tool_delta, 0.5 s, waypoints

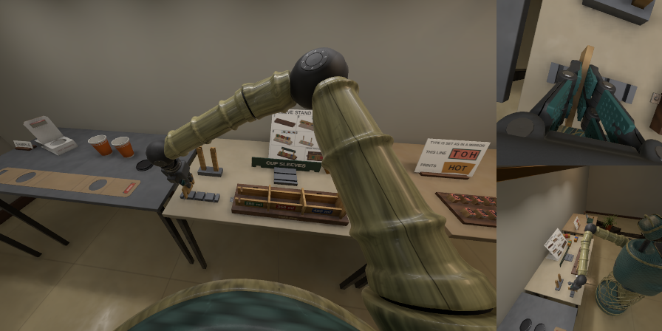R -270 537 504, 4 94 34, 99 1 -13, 7. Base. Camera 1443, 0 66 75, 100 0 0

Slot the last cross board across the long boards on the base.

R511697453499499500493
